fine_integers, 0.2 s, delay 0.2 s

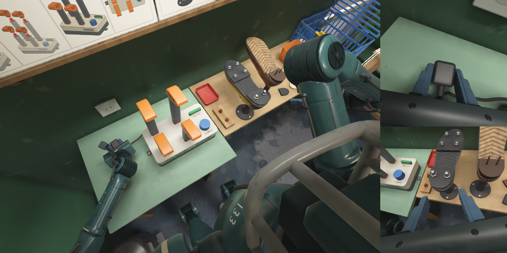R 328 -374 259, 68 34 -65, 44 -90 -1, 52. L 548 308 38, 77 16 -62, 21 -98 1, 36. Base. Camera 169 149 797, 37 -21 -90, -45 -89 2
32850,-37415,25857,-26225,-5973,-12030,5175,54832,30768,3847,-27373,-2917,-13289,3577,0,0,0

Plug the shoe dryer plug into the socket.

32858,-37412,25839,-26231,-5970,-12026,5175,54387,30618,3283,-25282,-2644,-16535,3326,-10,-18,1
